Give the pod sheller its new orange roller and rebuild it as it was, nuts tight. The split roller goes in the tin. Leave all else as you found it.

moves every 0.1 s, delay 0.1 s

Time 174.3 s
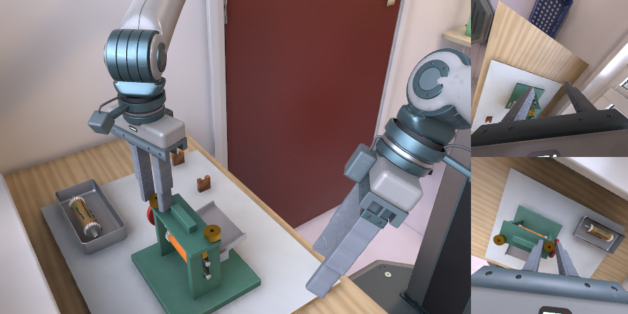C535 R466632400500600500423500564033e486540479 L526616348454588487475474407080e602531290

R501499500499564500500
R501499500500572500500
R501499500500575500500
R501499500500576500500
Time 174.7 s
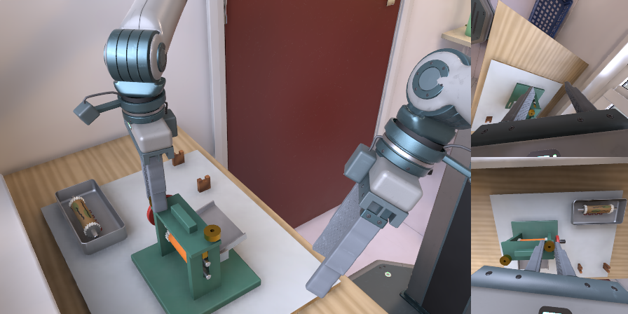C535 R466632400500600500470500595027e487542480 L526616348454588487475474407080e602531290

R501499500500576500500
R501499500500576500500e506512499
R501499500500576500500
R501499500500576500500
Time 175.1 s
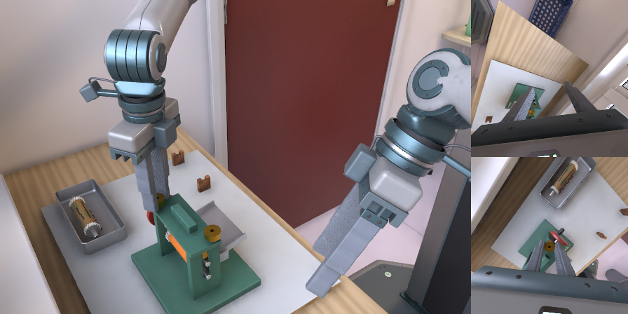C535 R466632400500600500559500581027e489547480 L526616348454588487475474407080e602531290

R501499500500576500500
R501499500500576500500
R501499500500576500500e507513497
R501499500500576500500
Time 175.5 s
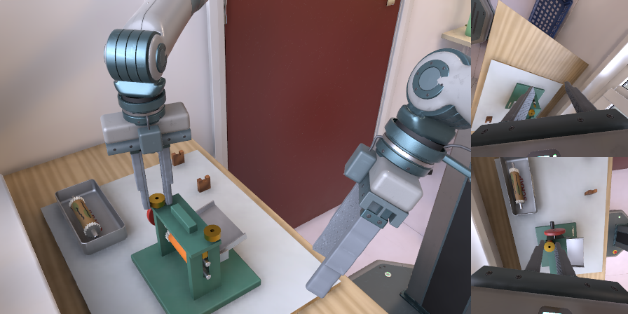C535 R466632400500600500599500511027e491552480 L526616348454588487475474407080e602531290

R501499500500576500500
R501499499500576500500
R501499500500576500500
R500499500500576500500e510515495
